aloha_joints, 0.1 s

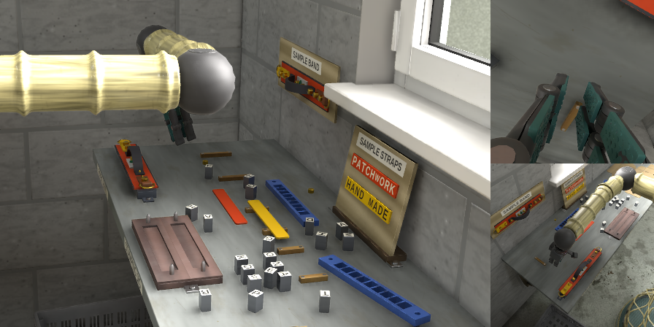R joints 90 16 88 101 -108 -87 87, 721 147 75, 29 -1 -96, 1 100 0, 22. Torso joints 493. Camera 88 -1552 612, 41 86 -32, 91 -42 4
[1.563, 0.274, 1.531, 1.766, -1.880, -1.516, 1.518, 0.19, 0.493]

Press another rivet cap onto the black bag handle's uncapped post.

[1.559, 0.267, 1.546, 1.699, -1.842, -1.559, 1.609, 0.19, 0.491]
